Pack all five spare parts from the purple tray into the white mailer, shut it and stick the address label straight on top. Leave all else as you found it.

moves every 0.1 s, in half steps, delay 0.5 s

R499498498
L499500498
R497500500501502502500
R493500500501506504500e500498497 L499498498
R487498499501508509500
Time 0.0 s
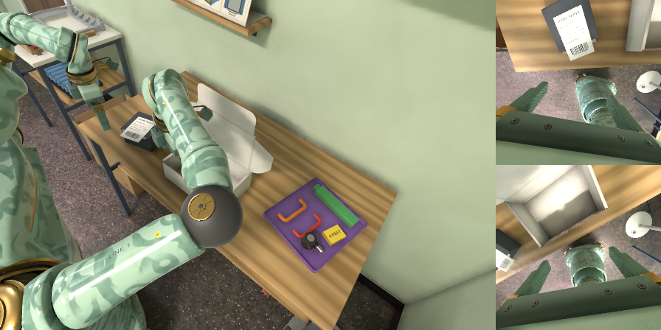C550 R467640366499600499558500419110e496590300 L402645408500600500557500418110e338600440

R480496500503512510500e501492492
R474498499503516515500e502490489
R470494499503520518500e503494490
R464492501504524522500e501492487 Le500500500
R460490502504530526500e502488482
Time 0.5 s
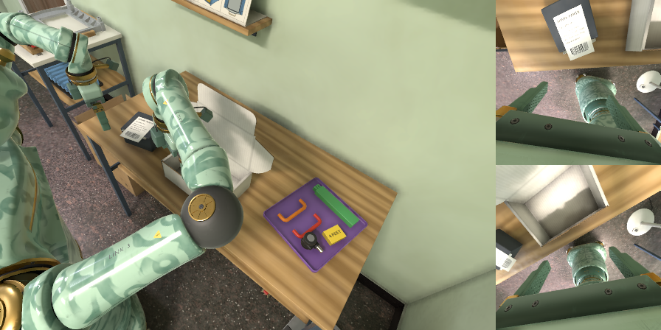C550 R466640366497600500556501417110e496590300 L402645408500600500557500418110e338600440

R455486503502534530500e501490484
R451480503499538536500e501490484
R446472507496544540500e500486480
R443464509496550545500e502488476
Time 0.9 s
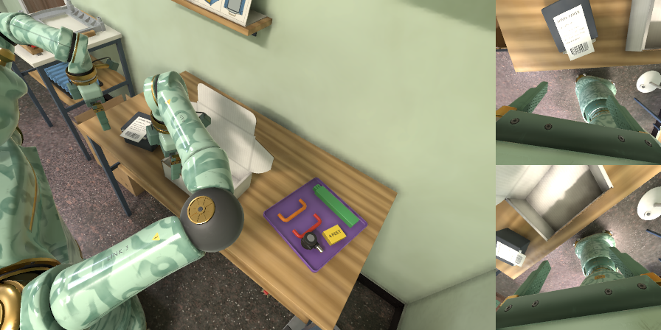C550 R460639366485599503544509411110e496589298 L402645408500600500557500418110e338600440

R445458513492556550500e504492475
R448448517488562555500e501488474
R453440524482566560500e500486476
R461430531478570565500e502488472
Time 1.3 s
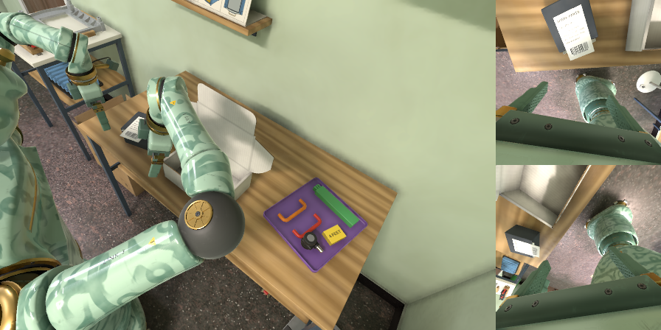C550 R450636367464593510515516402110e496586294 L402645408500600500557500418110e338600440

R474424536474574570500e502490469
R491422539469574577500e501488464
R510422545465578582500e499488468
R527424547462580587500e499490468
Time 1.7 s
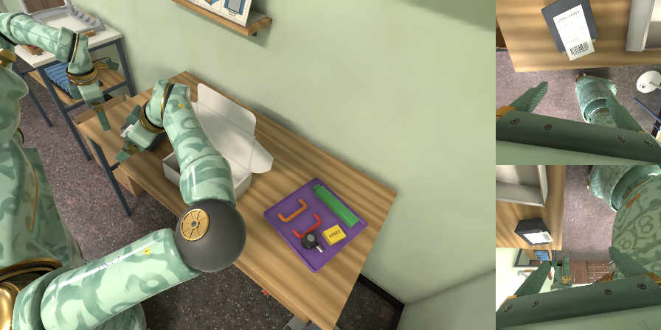C550 R438626370439576525467504406110e496583289 L402645408500600500557500418110e338600440

R547430545460580591500e498490467
R570442543459580596500e498492467
R589454537458580599500e498492467
R600472526459580601500
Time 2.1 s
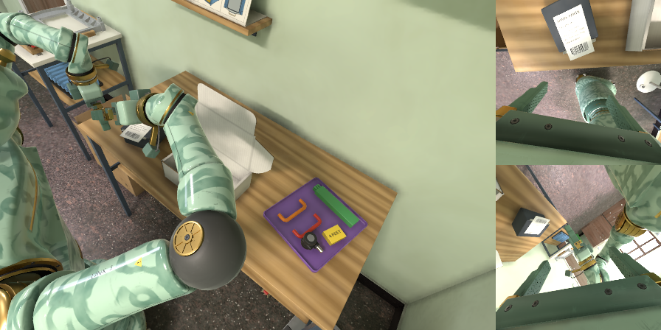C550 R434610379427547550432457441110e496580283 L402645408500600500557500418110e338600440

R611492514460580602500
R618512499462582604500
R618532482465582602500
R612548464468582599500
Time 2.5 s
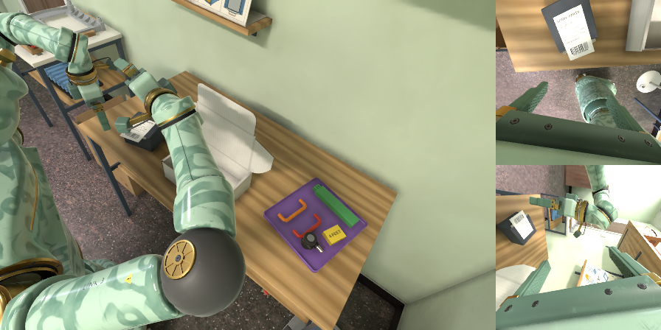C550 R446596389444521580464407500110e495577276 L402645408500600500557500418110e338600440

R601560449470582595500e491490470
R588570434470582591500e486484471
R570576420472580584500e489490471
R554580407473580579500e492494471
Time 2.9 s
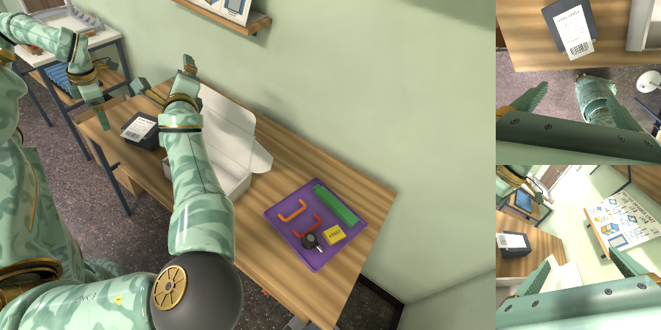C550 R471596391485521597548416526110e495575269 L402645408500600500557500418110e338600440

R537578401473578572500e491494477
R522574398472576564500e492496479
R505568398474572556500e492496479
R493558399475568550500e493496480
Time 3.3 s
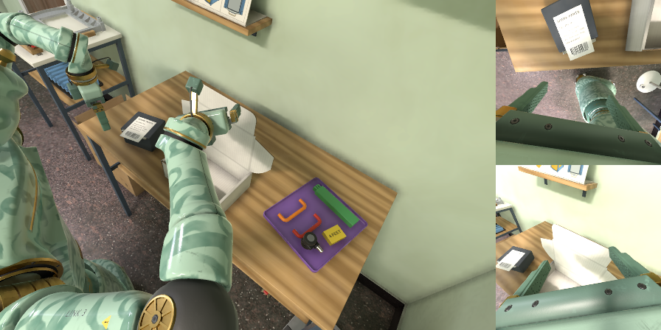C550 R492611379520546586596475491110e494574261 L402645408500600500558500418110e338600440

R484548403473562544500e494498482
R478540408474556539500e494498485
R474534415475550533500e495500486
R472526424475544528500e495498486
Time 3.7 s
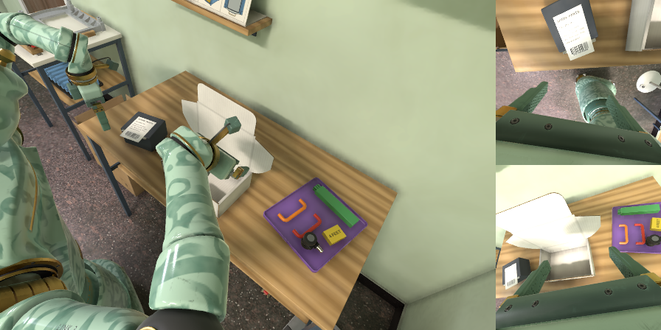C550 R499627357532575558577515438110e492574255 L402645408500600500557500418110e338600440

R472518434479538522500e496500491
R473512443481532518500e497500492
R476508453483526514500e498500494
R480506462485520511500e498500497
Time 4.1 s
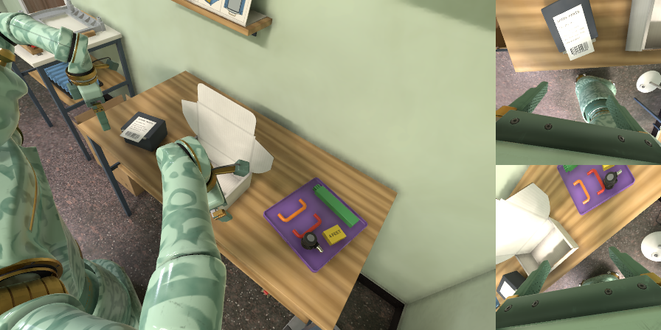C550 R496637336525593529536519408110e491574250 L402645408500600500557500418110e338600440

R486504471489516508500e498500497
R490502480493510507500e499500498
R493500490495506504500
R498500497498502501500
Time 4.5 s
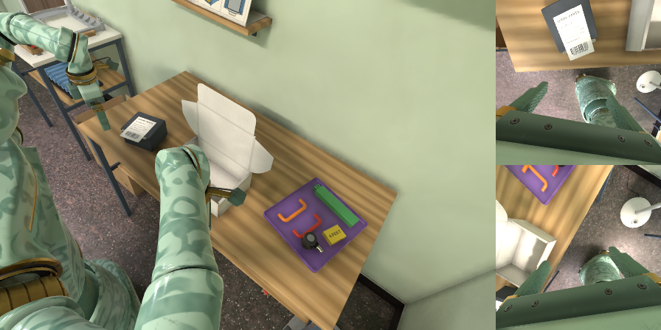C550 R490641322514599509507508401110e490574247 L402645408500600500557500418110e338600440

hold
hold
hold
hold
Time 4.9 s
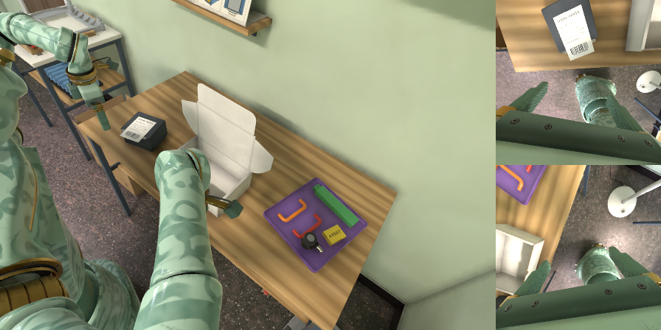C550 R487642317509600500496501400110e489574245 L402645408500600500557500418110e338600440

hold
B501498504
B505492514
B510484527
R502500499 B515477540
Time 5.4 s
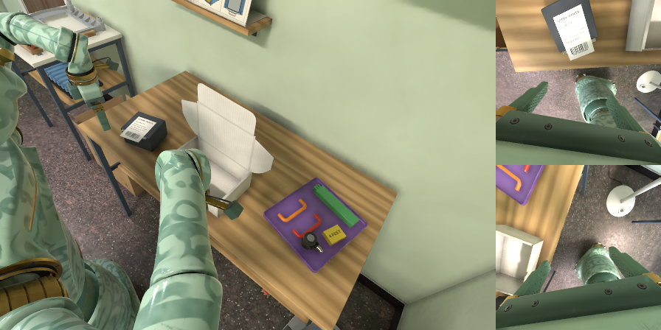C550 R487642316509600500496500400110e489574246 L402645408500600500557500418110e338600440

B520471550
B523467558
B524464563
B525464564
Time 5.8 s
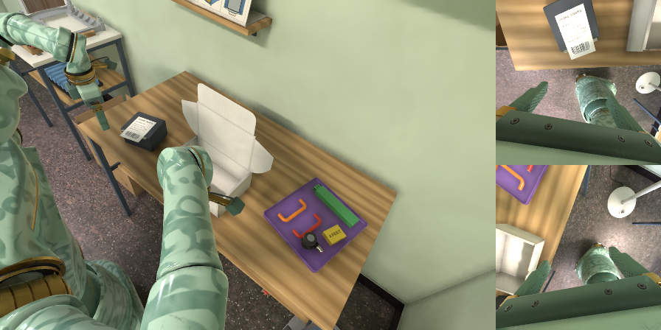C550 R488642318509600500497500400110e492574247 L401645408500600500559500419110e337600439

B524465562
B522467558
B519472549
R498498499 B515478539
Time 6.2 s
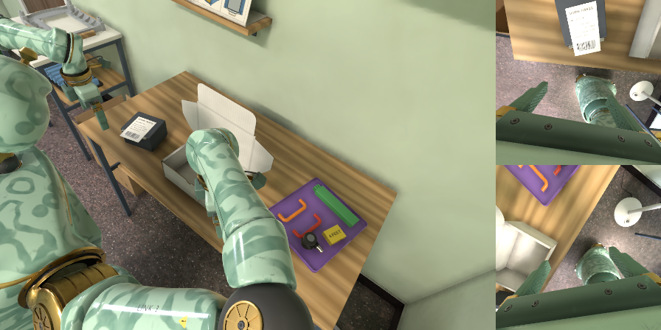C550 R500642333509600501514500401110e512574261 L399645407500600500572500430110e331600428

B510485526
B505492513
hold
hold
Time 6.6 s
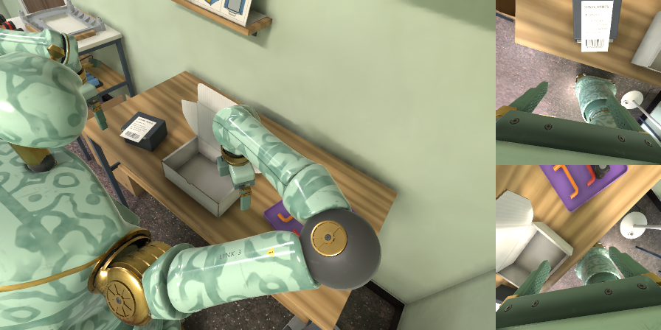C550 R509642350508600503532500405110e534574282 L396645405500600500583500445110e325600413

hold
hold
hold
E488498
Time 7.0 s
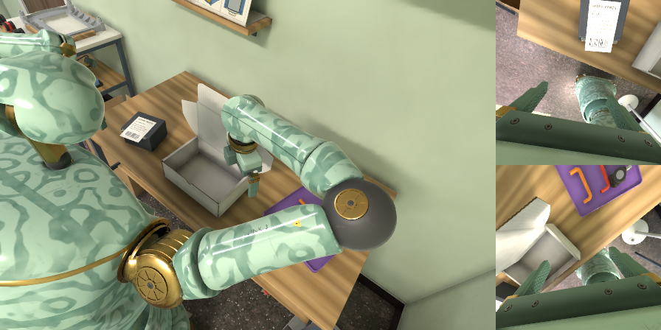C550 R511642357508600503539500408110e543574294 L395645404500600500587500450110e323600406

E463493
E429487
E399481
E381478
E381478
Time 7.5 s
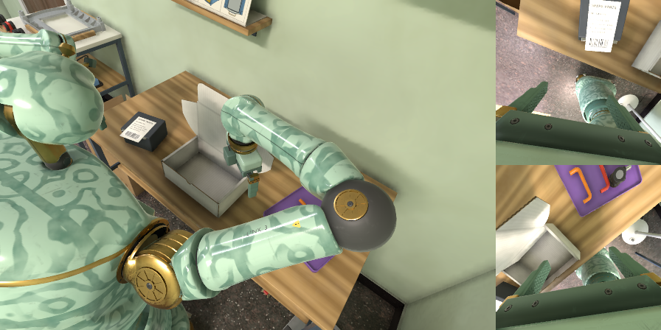C550 R511642357508600503538500408110e543574294 L395645404500600500587500450110e323600406

E397481
E429487
hold
hold
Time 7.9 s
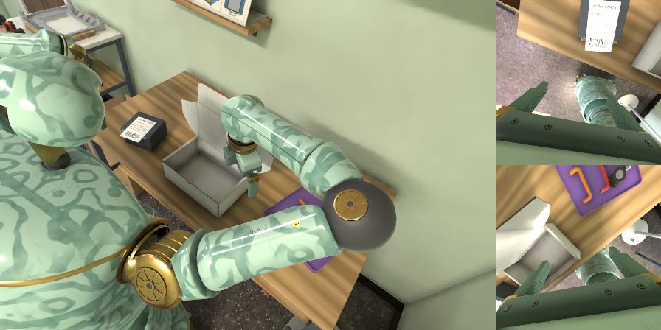C550 R511642357508600503538500408110e543574294 L395645404500600500587500450110e323600406

hold
hold
hold
hold
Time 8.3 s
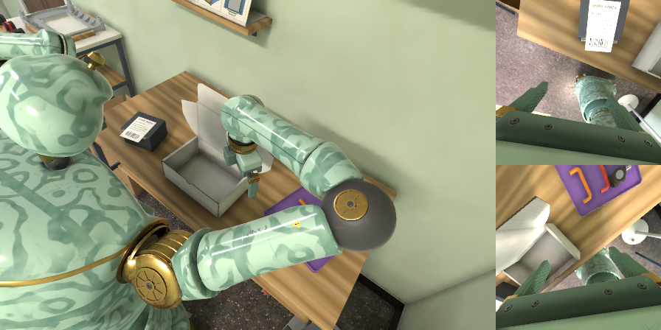C550 R511642357508600503538500408110e543574294 L395645404500600500587500450110e323600406

R501502498500502500494
R510514503500506497500e510514507
R524528505500514497490e519530511
R546542498499524494500e530550502
R565550488499532492492e537566490
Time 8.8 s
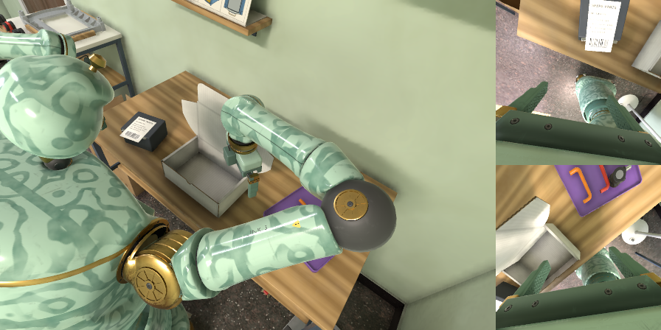C550 R511642357508600503538500408110e543574294 L395645404500600500587500450110e323600406

R575548478500536490500e535574478
R580544471501538488494e526562467
R580542467501538488500e519552460
R580540467499538487495e516550460
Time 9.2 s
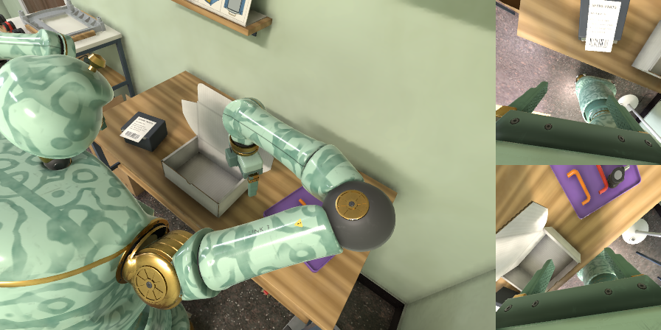C550 R514645358509600503534499406094e545577295 L395645404500600500587500450110e323600406

R579538465499538487500e510542465
R579538465498538489500
R576536466498536489500
R573536466499536487500e506536475
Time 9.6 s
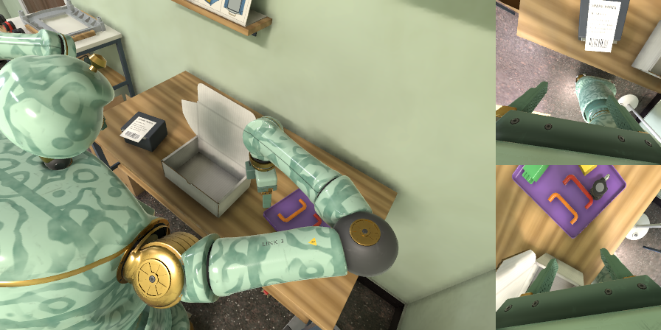C550 R529656354516599499508497400080e553591290 L395645404500600500587500450110e323600406

R569536468499536487500
R567534469498536489500
R552526476499528492500
R535518486500518493500
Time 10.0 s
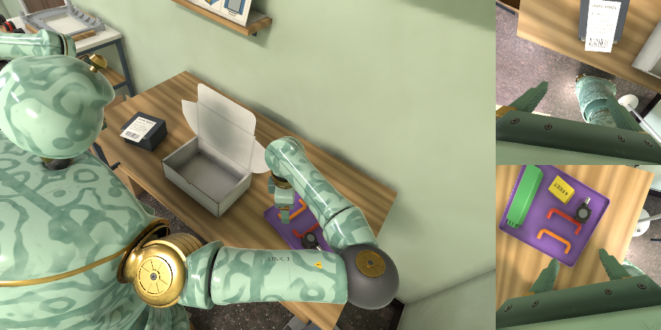C550 R546665347522597492479497402075e555601282 L395645404500600500587500450110e323600406

R516508494
R504500498500502497500
hold
R498498499500500500500
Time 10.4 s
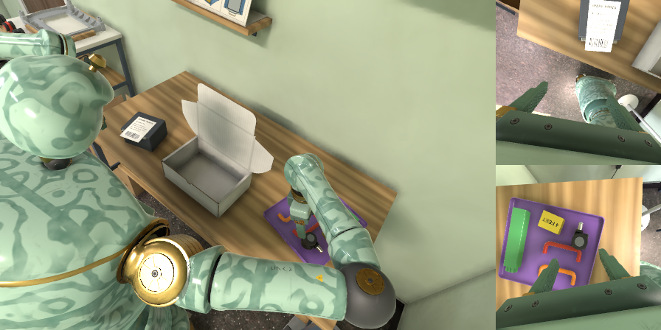C550 R562673340527595484453499412075e556607278 L395645404500600500587500450110e323600406

R498504499500500500491
R497524493500494500500e500520490
R495546487500490500500
R497548488500492500500
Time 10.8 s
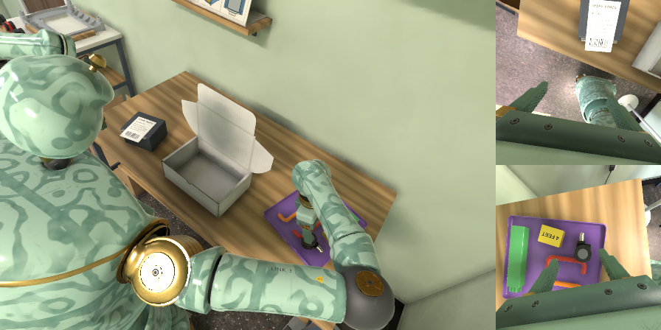C550 R567676338529594481446500416075e556608277 L395645404500600500587500450110e323600406

R499538494
R498534499
R498530499
R500518500
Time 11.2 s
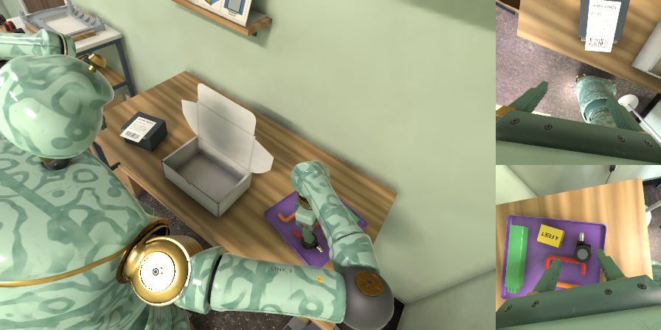C550 R566678337529594482447500415066e556610277 L395645404500600500587500450110e323600406

hold
hold
R498498499500500500460
R500500497500500500460
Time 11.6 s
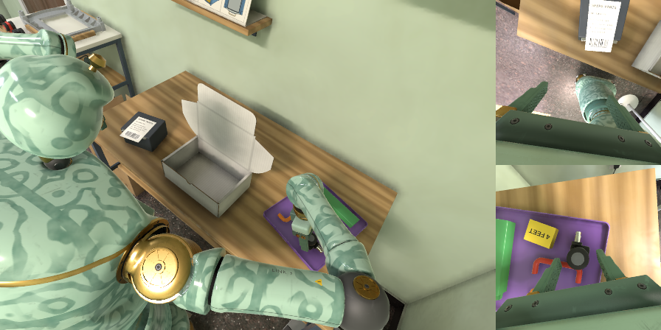C550 R566687336530594483450500413066e556613277 L395645404500600500587500450110e323600406

R501500498500500500460
R500500500500500500490
R500500500500500500490
R498500499500500500490
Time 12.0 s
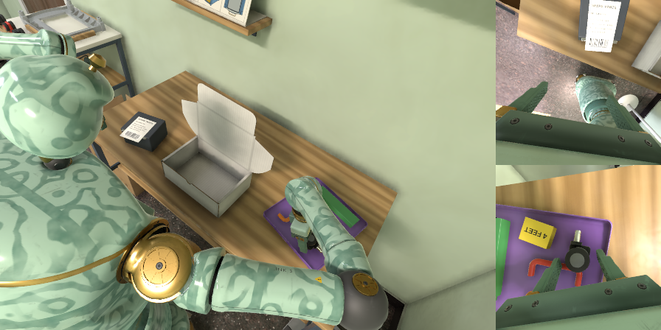C550 R566690336530594483450500413066e556614277 L395645404500600500587500450110e323600406

hold
hold
hold
hold
hold
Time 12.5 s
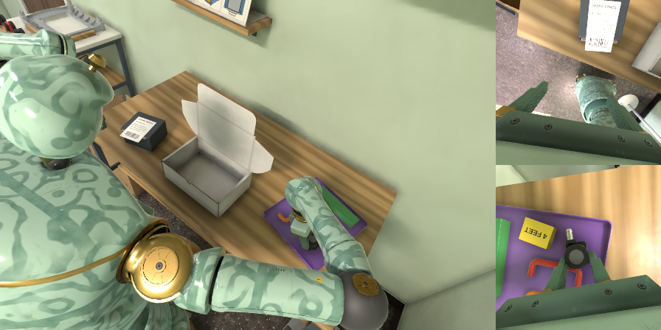C550 R566690336530594483450500413039e556614277 L395645404500600500587500450110e323600406

R500488500
R498470499
R493444503500496503500
R483426510502492504500
R459422527501482508500
R436430541502474511500
R421440549503468510500
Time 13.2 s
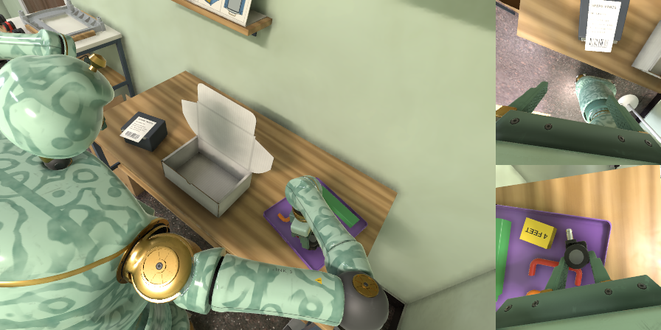C550 R566688336530594483450500413039e556614277 L395645404500600500587500450110e323600406

R412448548505464506500
R407456547504462501500
R403462546503462495500
R402472548503464490500
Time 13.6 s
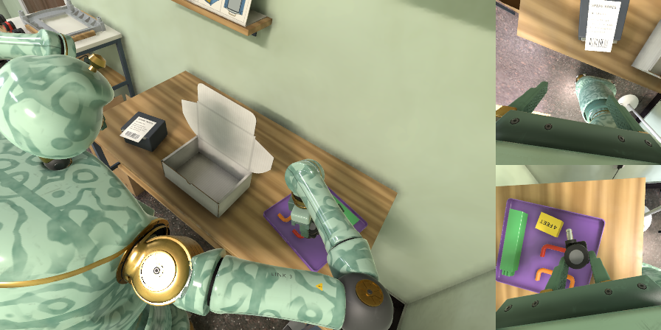C550 R560673340527595487459499409039e556610276 L395645404500600500587500450110e323600406

R401484552504466488500
R402494555504468488500e464446612
R404502562502470487500e451436617
R409510568501472491500e441452617
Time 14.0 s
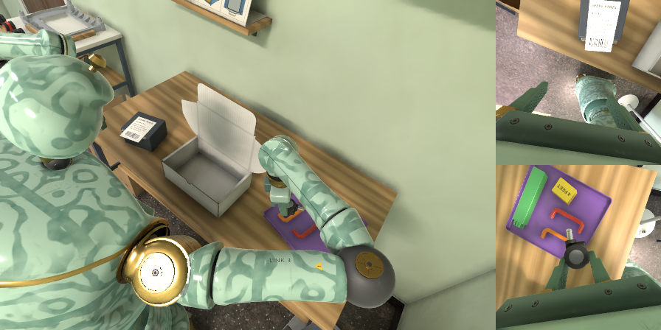C550 R541662350527596497485501401039e556603284 L395645404500600500587500450110e323600406

R415516574500474497500e445484608
R420524581498476503500e452516601
R429532582495480507500
R450556563495486507500
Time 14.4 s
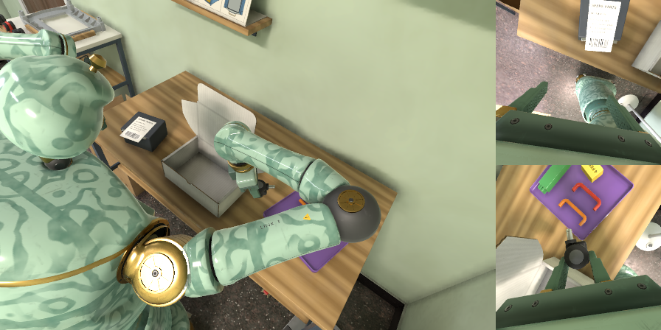C550 R522659360535594505507503400039e551592305 L395645404500600500587500450110e323600406

R469580539498490506500
R486594520
R497594505
R498572499
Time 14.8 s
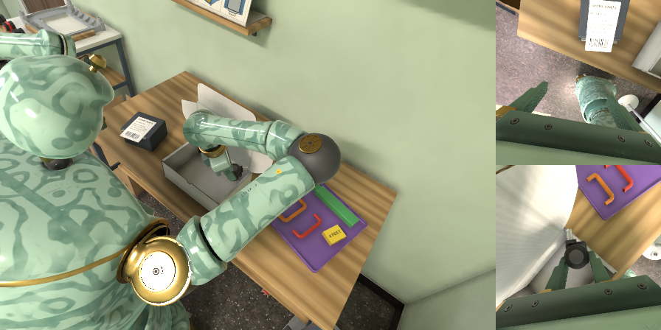C550 R502663378536593511528501404039e539587329 L395645404500600500587500450110e323600406

R498546499
R498524499
R500512500
hold
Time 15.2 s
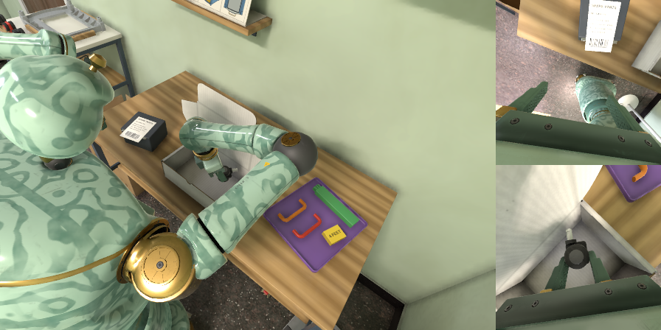C550 R497680385533594511533499406039e534599342 L395645404500600500587500450110e323600406

hold
hold
hold
R500500497500500500513
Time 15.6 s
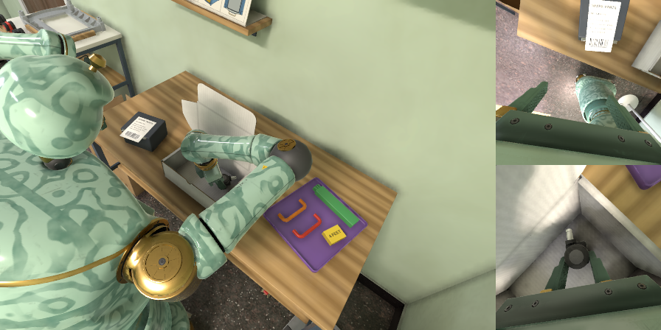C550 R496689385532594512534500406039e534607344 L395645404500600500587500450110e323600406

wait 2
R500498500
R500496500
R500486500
R498470499
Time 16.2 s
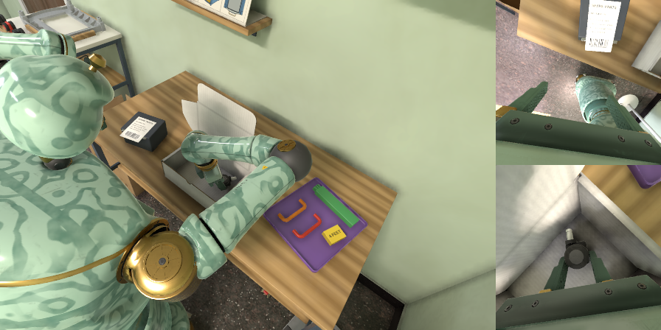C550 R496690385532594512534500406052e534607344 L395645404500600500587500450110e323600406

R500442497
R503418492499498502500e509450474
R516408474498494503500e526448450
R530412455495488507503e540456428
R543426437494484508500
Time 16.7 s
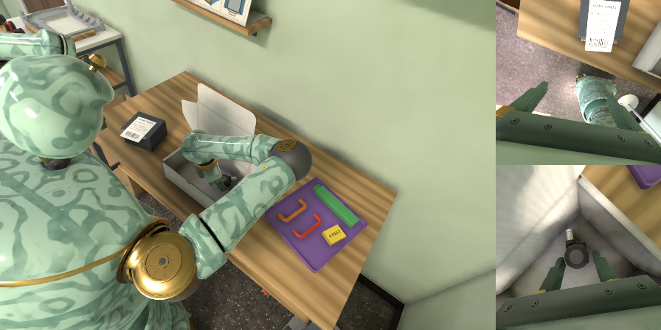C550 R497689385532594512534500406052e534606344 L395645404500600500587500450110e323600406

R554438425491482509500
R565458423489480509500
R574476425489480509505
R583498429490482507500
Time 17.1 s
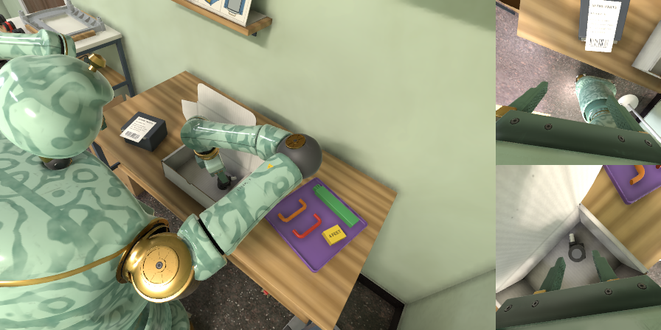C550 R498673383531594512536500407052e537596338 L395645404500600500587500450110e323600406

R590516436491484506500
R593532449491488506500
R596542458493490507505
R598548467491494509500
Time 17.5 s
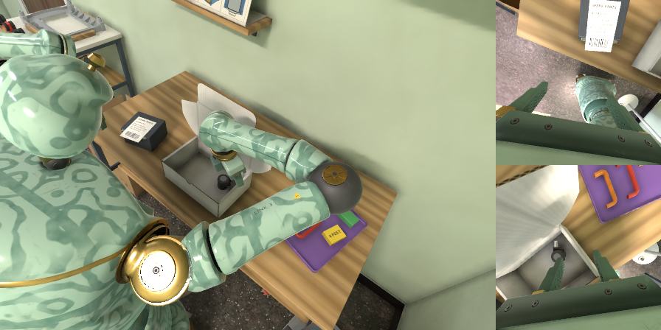C550 R509659368523597511548498412055e549593314 L395645404500600500587500450110e323600406

R600550471493496507500
R602546477494498508500
R602538482495500511500
R598530484496500509500
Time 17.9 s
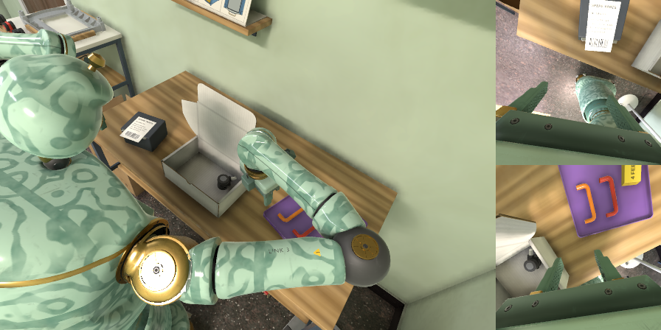C550 R528662355516598507559497419060e556603289 L395645404500600500587500450110e323600406

R587524486496502509500
R566516491495502507500
R541510495498502503500
R520504497
